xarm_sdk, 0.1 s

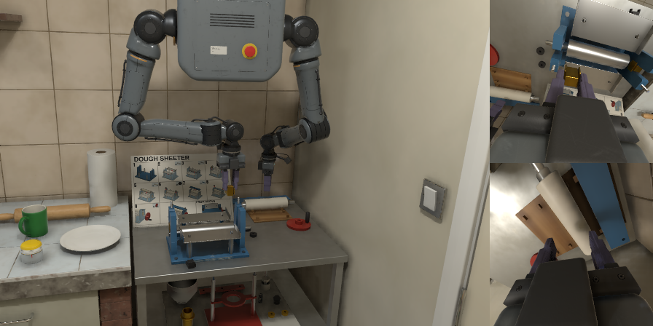R 358 -230 110, 0 0 -100, 97 -25 0, 61. L 40 -23 227, 0 0 -100, -18 98 0, 27. Base. Camera -1437 147 761, 95 -14 -29, -14 -99 4
right.set_servo_cartesian([358.1, -229.5, 109.9, -179.9, 0.2, 75.5])
right.set_gripper_position(549)
left.set_servo_cartesian([39.9, -22.9, 227.4, 179.8, 0.3, -169.5])
left.set_gripper_position(245)
base.move(0.0, 0.0, 0.0)

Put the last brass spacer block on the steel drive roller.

right.set_servo_cartesian([362.7, -227.4, 91.5, -180.1, 0.0, 88.4])
left.set_servo_cartesian([37.9, -53.5, 213.3, 180.1, 0.4, -171.5])
left.set_gripper_position(0)
base.move(-0.1, 0.2, 0.0)
